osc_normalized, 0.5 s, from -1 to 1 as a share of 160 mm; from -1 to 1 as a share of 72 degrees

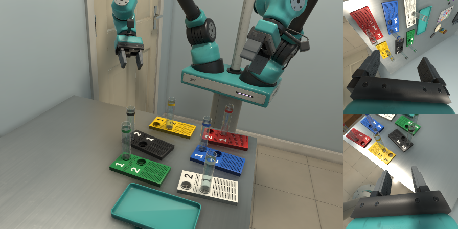R 652 -179 185, 50 60 -63, 82 -56 12, 50. L 631 232 280, 53 -18 -83, 83 -10 55, 91. Camera 1372 399 484, -77 -43 -47, -52 85 8

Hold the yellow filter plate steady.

[0.150, 0.243, -0.204, 0.063, 0.033, 0.280, -0.06, 0.049, -0.185, -0.179, -0.274, 0.188, 0.415, -0.94]
